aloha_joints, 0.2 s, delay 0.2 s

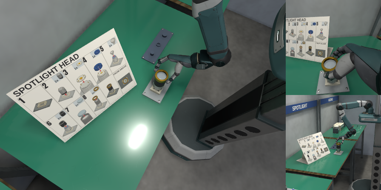R joints -17 88 127 -89 57, 389 141 132, 29 62 -73, 91 -42 0, 56, tips 15 10 124, 24 81 126, 6 81 125. Torso joints 908. Camera 345 534 757, 11 -39 -92, -89 -45 8
[-0.304, 1.532, 2.215, -1.555, 1.000, 0.58, 0.015, 0.010, 0.124, 0.024, 0.081, 0.126, 0.006, 0.081, 0.125, 0.908]

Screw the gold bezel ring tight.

[-0.333, 1.304, 2.265, -1.146, 0.472, 0.65, 0.015, 0.007, 0.124, 0.024, 0.085, 0.126, 0.006, 0.085, 0.125, 0.907]
